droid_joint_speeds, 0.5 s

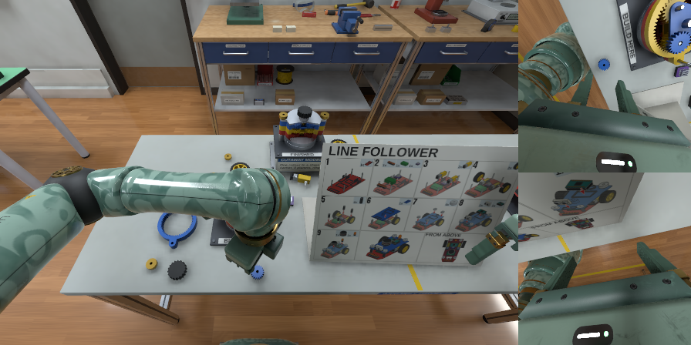R joints -6 52 26 115 164 164 111, 298 -496 115, -11 0 -99, 1 -100 0, 110. L joints 69 14 -84 121 113 -129 27, 302 5 120, 0 0 -100, 84 -54 0, 43. Torso joints 336. Base. Head 0 50. Camera 144 0 568, 64 0 -77, 0 -100 0

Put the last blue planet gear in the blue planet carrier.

[0.00, 0.00, 0.00, 0.00, 0.00, 0.00, 0.00, 0.00, -0.46, -0.01, 0.16, -0.08, -0.26, -0.27, -1.62, 0.61, 0.000, 0.000, 0.000, 0.000, 0.00, 0.00]
